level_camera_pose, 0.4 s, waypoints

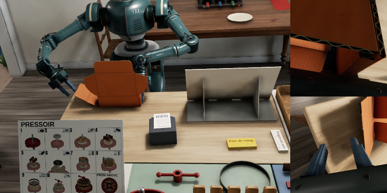R -506 963 1677, 56 83 -6, 82 -56 -9, 44. L -118 999 1602, -6 86 -51, 99 0 -11, 9. Base. Camera 1021, -5 52 85, 100 9 0
R374741669556583494582444491044 L470750651494586449599500489009 B500500500

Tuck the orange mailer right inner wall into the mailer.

R379738669551586494585449490044 L471751650494585447599500489000
